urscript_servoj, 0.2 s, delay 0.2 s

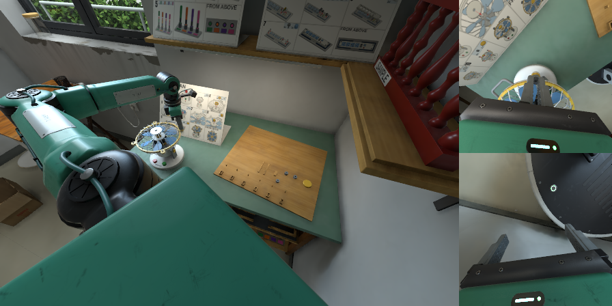R joints -52 10 -5 79 8 -26 44, -81 -305 435, 0 1 -100, 64 77 1, 110. L joints 98 103 -107 102 -94 82 -29, 368 671 966, 1 0 -100, -47 -88 -1, 9. Torso joints 683. Base. Head 46 49. Camera 104 57 1472, 46 47 -75, 72 -70 0
servoj([-0.9040, 0.1803, -0.0816, 1.3731, 0.1336, -0.4566, 0.7617]) # right
rq_move(0) # right
servoj([1.7142, 1.7959, -1.8592, 1.7728, -1.6351, 1.4234, -0.5023]) # left
rq_move(235) # left
set_torso([0.683])
set_base([0.000, 0.000, 0.0000])
set_head([0.8005, 0.8484])

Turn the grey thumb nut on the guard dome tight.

servoj([-0.9000, 0.1790, -0.0819, 1.3656, 0.1325, -0.4539, 0.7615]) # right
servoj([1.7412, 1.7939, -1.8961, 1.7662, -1.6393, 1.4193, -1.4222]) # left
rq_move(233) # left
set_torso([0.685])
set_base([0.000, 0.000, 0.0003])
set_head([0.7986, 0.8486])
